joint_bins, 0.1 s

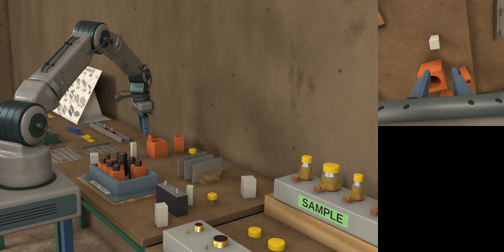R joints -30 53 5 71 -8 52 47, 616 348 102, 9 1 -100, 16 99 2, 39. Torso joints 574. Base. Camera -293 -1347 629, 53 81 -26, 84 -55 1

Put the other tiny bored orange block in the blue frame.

128 139 131 107 126 138 114 90 128 128 128 128
